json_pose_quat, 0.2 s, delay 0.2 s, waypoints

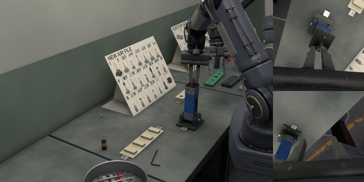R 289 -303 181, -17 30 -94, -86 -50 0, 55. L 361 -139 199, -1 0 -100, 99 17 0, 13. Base. Camera 77 1126 721, 36 -84 -41, -92 -39 -2
{"right": {"position": [0.289, -0.303, 0.181], "rotation": [0.088, -0.853, 0.491, 0.152], "gripper": 0.055}, "left": {"position": [0.361, -0.139, 0.199], "rotation": [0.003, -0.645, -0.764, 0.001], "gripper": 0.013}, "base": [0.000, 0.000, 0.000]}

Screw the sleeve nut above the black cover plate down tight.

{"right": {"position": [0.290, -0.303, 0.181]}, "left": {"position": [0.364, -0.138, 0.200], "rotation": [0.001, -0.449, -0.893, -0.002], "gripper": 0.000}}
